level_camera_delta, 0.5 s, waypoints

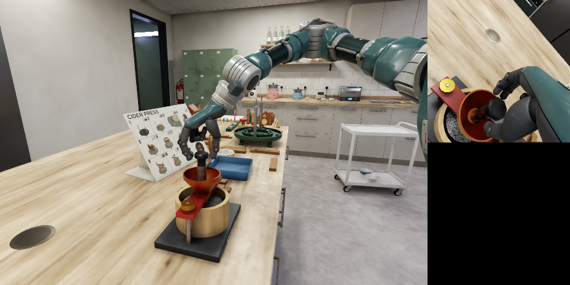R -34 197 582, 2 100 -1, -100 2 5, 46, tips 15 16 125, 23 77 126, 6 77 126, -10 40 66, -22 39 59. Base. Camera 415, 0 27 96, 100 1 0

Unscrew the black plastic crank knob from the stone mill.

R499499502503625500501t500500500i500499500m500500500r500500500l500500500 B500500500
